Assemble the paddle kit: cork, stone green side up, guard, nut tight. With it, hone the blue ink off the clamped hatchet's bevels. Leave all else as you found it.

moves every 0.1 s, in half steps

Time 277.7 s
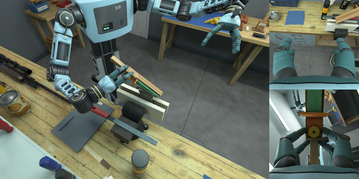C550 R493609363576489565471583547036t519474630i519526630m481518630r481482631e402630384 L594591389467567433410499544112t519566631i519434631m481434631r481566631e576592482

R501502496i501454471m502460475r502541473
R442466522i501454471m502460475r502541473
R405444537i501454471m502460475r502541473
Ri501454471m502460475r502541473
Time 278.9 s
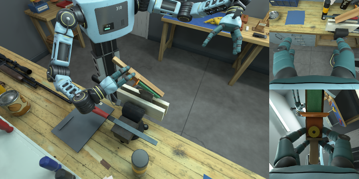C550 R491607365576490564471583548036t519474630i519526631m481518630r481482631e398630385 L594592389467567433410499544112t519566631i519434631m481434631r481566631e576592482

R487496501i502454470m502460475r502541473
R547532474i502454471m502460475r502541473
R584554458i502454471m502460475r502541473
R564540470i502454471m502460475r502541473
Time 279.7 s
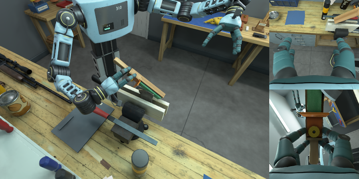C550 R493608364577490564471583548036t519474630i519526630m481518630r481482631e400630384 L594591389467567433410499544112t519566631i519434631m481434631r481566631e576592482

Ri502454470m502460474r502541473
R494498498i502454471m502460475r502541473
Ri502454471m502460475r502541473
Ri502454471m502460475r502541473
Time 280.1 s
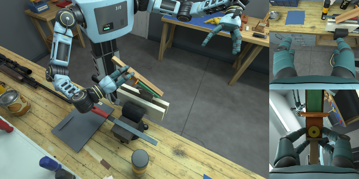C550 R492608364576490564471583548036t519474630i519526630m481518630r481482631e399630384 L594592389467567433410499544112t519566631i519434631m481434631r481566631e576592482

R494498500i502454471m502460475r502541473
R490490509499498497500i502454471m502460475r502541473
R480480522502492494500i502454471m502460475r502541473
R454466535503488493500i502454471m502460475r502541473
R428456545503488493500i502454471m502460475r502541473
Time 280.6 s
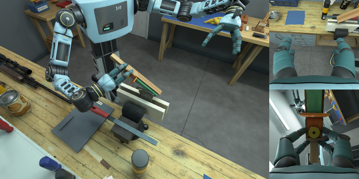C550 R490605367574488566471583548036t519474630i519526630m481518630r481482631e398630385 L594592389467567434410499544112t519566631i519434631m481434631r481566631e576592482

R406448551500488494500i502454471m502460474r502541473
R395446553500488496500i502454471m502460474r502541473e431494526
R395448553500488496500i502454471m502460474r502541473
R403452547500488496500i502454471m502460474r502541473
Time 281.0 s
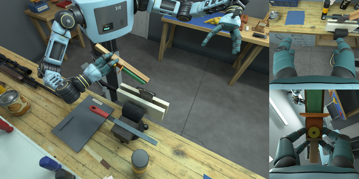C550 R474597375570486570470583546036t519474630i519526630m481518630r481482631e386629390 L594591389467567433410499544112t519566631i519434631m481434631r481566631e576592482

R422460540500490496500i502454471m502460474r502541473
R439468529500492496500i502454471m502460474r502541473
R462480519i502454471m502460474r502541473
Ri502454471m502460474r502541473
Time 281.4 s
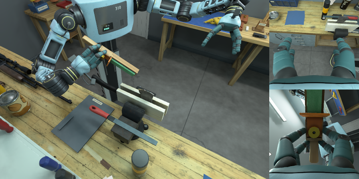C550 R463592380567485573469584545036t519474630i519526630m481518630r481482631e378627393 L594591389467567434410499544112t519566631i519434631m481434631r481566631e576592482

Ri502454471m502460474r502541473
Ri502454471m502460474r502541473
Ri502454471m502460474r502541473
Ri502454471m502460474r502541473
Ri502454471m502460474r502541473 B497503496
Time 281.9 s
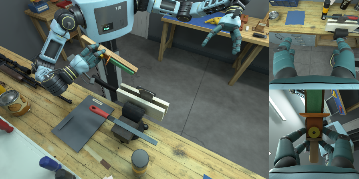C550 R462591380566485574469584545036t519474630i519526630m481518630r481482631e378627393 L594591389467567434410499544112t519566631i519434631m481434631r481566631e576592482

Ri502454471m502460474r502541473 B487511484
Ri502454471m502460474r502541473 B475521468
Ri502454471m502460474r502541473 B466529456
Ri502454471m502460474r502541473 B464531454
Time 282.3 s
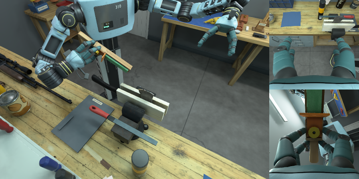C550 R455592390572484568473584548036t519474630i519526630m481518630r481482631e372627412 L587592388462567437414499551112t519566631i519434631m481434631r481566631e577592484

Ri502454471m502460474r502541473 B468527460
Ri502454471m502460474r502541473 B479517473
Ri502454471m502460474r502541473 B492507489
Ri502454471m502460474r502541473
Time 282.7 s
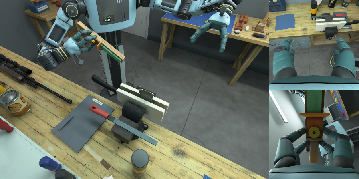C550 R449591406577485562477584549036t519474630i519526630m481518630r481482631e369627431 L581591393456566439419500558112t519566631i519434631m481434631r481566631e578592485

Ri502454471m502460474r502541473
Ri502454471m502460474r502541473
Ri502454471m502460474r502541473
Ri502454471m502460474r502541473
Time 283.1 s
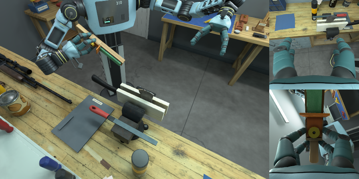C550 R449591403577484562477584550036t519474630i519526630m481518630r481482631e369627430 L580591390457567440419499558112t519566631i519434631m481434631r481566631e579592485

Ri502454471m502460474r502541473
Ri502454471m502460474r502541473
Ri502454471m502460474r502541473
Ri502454471m502460474r502541473
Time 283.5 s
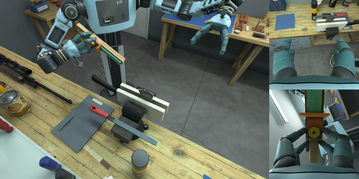C550 R449591403577485562477584549036t519474630i519526630m481518630r481482631e369627430 L581592390457567440419499558112t519566631i519434631m481434631r481566631e578592485

Ri502454471m502460474r502541473
Ri502454471m502460474r502541473
Ri502454471m502460474r502541473
Ri502454471m502460474r502541473
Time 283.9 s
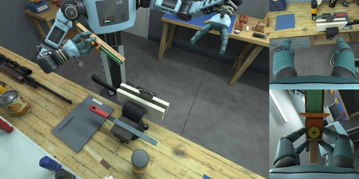C550 R449591404577485562477584549036t519474630i519526630m481518630r481482631e369627430 L581591391457567440419499558112t519566631i519434631m481434631r481566631e578592485

Ri502454471m502460474r502541473
Ri502454471m502460474r502541473
Ri502454471m502460474r502541473
Ri502454471m502460474r502541473
R497498501497500501500i502454471m502460474r502541473
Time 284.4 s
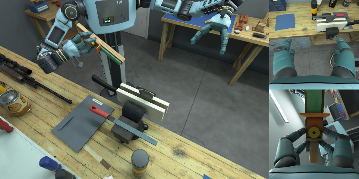C550 R449591403577485562477584549036t519474630i519526630m481518630r481482631e369627430 L581591391457567440419499558112t519566631i519434631m481434631r481566631e578592485

R492502493492504510500i502454471m502460474r502541473
R483508483483506521500i502454471m502460474r502541473
R475516471472512536500i502454471m502460474r502541473
R466520461464514548500t499528489i502454471m502460474r502541473
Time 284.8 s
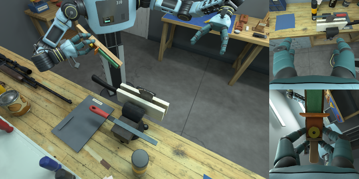C550 R447593401580498560470585544036t519474630i519526630m481518630r481482631e366623428 L581591390457567440419499558112t519566631i519434631m481434631r481566631e578592485

R462524455457518558500i502454471m502460474r502541473
R459524451456518562500i502454471m502460474r502541473
R460528449454520566500i502454471m502460474r502541473
R460532449452520565500i502454471m502460474r502541473
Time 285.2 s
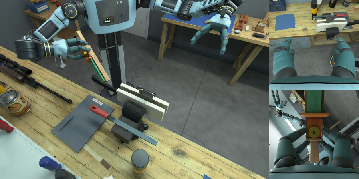C550 R441599392579539548444578528036t518474630i519526630m481518630r481482631e359609424 L581591390457567440419499558112t519566631i519434631m481434631r481566631e578592485

R462544450452518565500i502454471m502460474r502541473
R461558452452518565500i502454471m502460474r502541473
R461576452452520565500i502454471m502460474r502541473
R461590452452520565500i502454471m502460474r502541473
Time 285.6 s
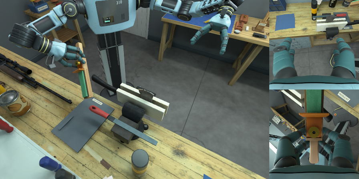C550 R434609383560576525420558517036t518474630i519526630m481518630r481482631e355597423 L581591390457567440419499558112t519566631i519434631m481434631r481566631e578592485

R464604451452518565500t501529488i502454471m502460474r502541473
R465612454453518563500i501454471m502460474r502541473
R467618454453518563500i501454471m502460474r502541473
R468620457455516559500i501454471m501460474r501541473
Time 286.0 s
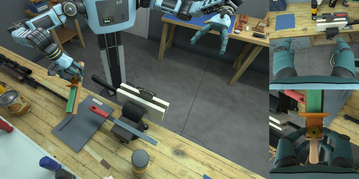C550 R427628373529596497406529515036t518474630i519526630m481518630r481482631e355595423 L581591390457567440419499558112t519566631i519434631m481434631r481566631e578592485

R474622462459514553500i501454471m501460474r501541473
R480626470465512544500i501454471m501460474r501541473
R487632480474508533500i501454471m501460474r501541473
R493634491483506521500i501454471m501460474r501541473
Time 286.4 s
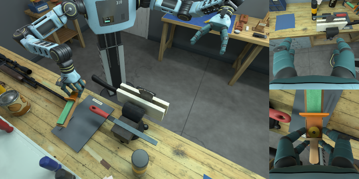C550 R423650366501597477402506519036t519474630i519526630m481518630r481482631e358602422 L581591390457567440419499558112t519566631i519434631m481434631r481566631e578592485

R496630499489502511500i501454471m501460474r501541473
R500620504i501454471m501460474r501541473
R501598507i501454471m501460474r501541473
R503574508i501454471m501460474r501541473
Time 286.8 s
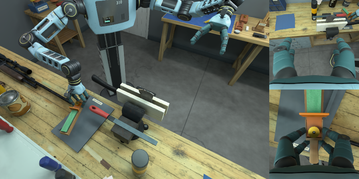C550 R422670365496596473402502520036t519474630i519526630m481518630r481482631e360610423 L581591390457567440419499558112t519566631i519434631m481434631r481566631e578592485

R502542505i501454471m501460474r501541473
Ri501454471m501460474r501541473
Ri501454471m501460474r501541473
Ri501454471m501460474r501541473
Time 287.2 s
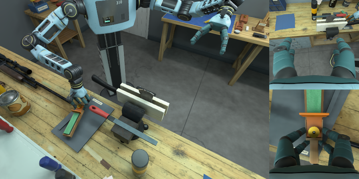C550 R422676365497596473402502520036t519474630i519526630m481518630r481482631e361612424 L581591391457567440419499558112t519566631i519434631m481434631r481566631e578592485

R500498504499500502500i501454471m501460474r501541473
Ri501454471m501460474r501541473
Ri501454471m501460474r501541473
Ri501454471m501460474r501541473
Ri501454471m501460474r501541473
Ri501454471m501460474r501541473
Ri501454471m501460474r501541473
Ri501454471m501460474r501541473
Ri501454471m501460474r501541473
R501502503496500500500i501454471m501460474r501541473
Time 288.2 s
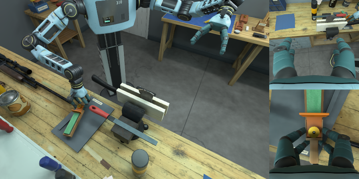C550 R422676366496596473402501520036t519474630i519526630m481518630r481482631e361612423 L581591390457567440419499558112t519566631i519434631m481434631r481566631e578592485

R502514501493502501500i501454471m501460474r501541473
R499522502492502503500i501454471m501460474r501541473
R499522502i501454471m501460474r501541473
R499516502i501454471m501460474r501541473
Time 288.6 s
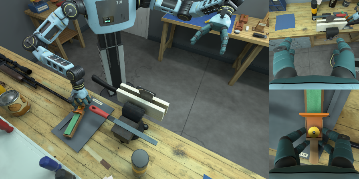C550 R422679365494595471402501521036t519474630i519526630m481518630r481482631e362614424 L581591390457567440419499558112t519566631i519434631m481434631r481566631e578592485

R499512502i501454471m501460474r501541473
R499508502i501454471m501460474r501541473
Ri501454471m501460474r501541473
Ri501454471m501460474r501541473
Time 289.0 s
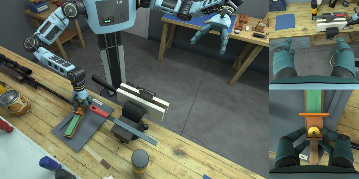C550 R422681365494595470402501521036t519474630i519526630m481518630r481482631e363614424 L581591391457567440419499558112t519566631i519434631m481434631r481566631e578592485

Ri501454471m501460474r501541473
Ri501454471m501460474r501541473
Ri501454471m501460474r501541473
R499502502500500500500t500522492i501463481m501468482r501533482
Rt500508498i501486496m501488496r501512496
Rt500499500i500501500m500501500r500499500
Rt500497500i500503500m500503500r500497500
